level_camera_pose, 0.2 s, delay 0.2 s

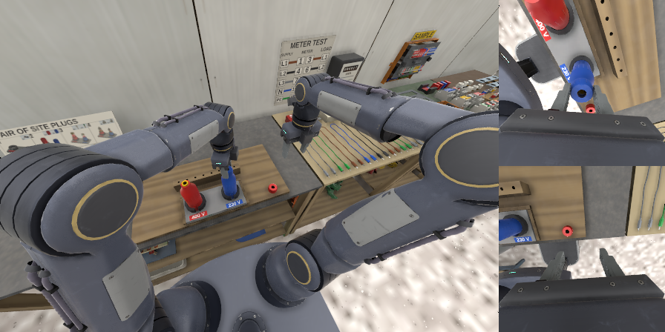R 158 429 405, 0 100 0, 94 0 34, 63. L -81 479 360, 0 100 0, 16 0 99, 39. Base. Camera 677, 0 78 62, 100 0 0
R539607351500600500594500534063 L480620340500600500516500599039 B500500500

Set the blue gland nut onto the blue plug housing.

L480621340500600501586500552029
